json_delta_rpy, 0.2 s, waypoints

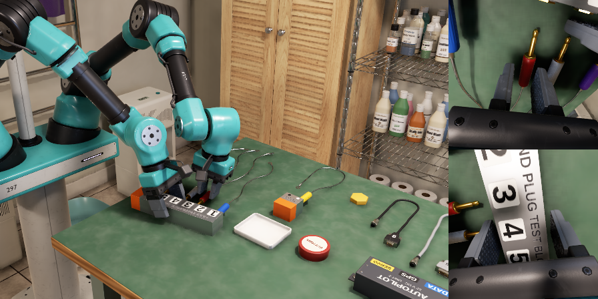R 686 -12 28, 33 7 -94, 21 -98 0, 66. L 710 102 33, -13 -7 -99, -96 -24 15, 25. Camera 1470 -717 694, -59 68 -44, 75 66 2

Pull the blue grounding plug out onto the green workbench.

{"right": {"position": {"x": 17.1, "y": 3.5, "z": 0.1}}, "left": {"position": {"x": 19.3, "y": -4.7, "z": 23.7}, "rotation": {"roll": -1.3, "pitch": -0.2, "yaw": 0.0}}}
